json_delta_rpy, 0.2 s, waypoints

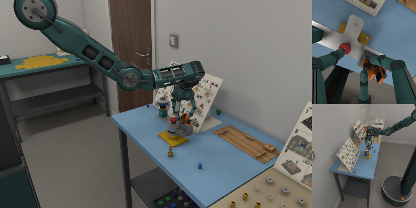R 575 -71 1002, -2 0 -100, -7 -100 0, 55, tips 0 -56 152, 22 13 152, -22 13 152. Base. Camera -40 -812 1529, 49 76 -44, 84 -55 -2

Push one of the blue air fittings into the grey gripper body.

{"arm": {"position": {"x": -0.3, "y": -0.4, "z": 19.9}, "thumb": {"thumb_x": 0.0, "thumb_y": -0.1, "thumb_z": -0.6}, "index": {"index_x": 1.1, "index_y": 0.6, "index_z": 0.1}, "middle": {"middle_x": -0.1, "middle_y": 0.6, "middle_z": -0.7}}}
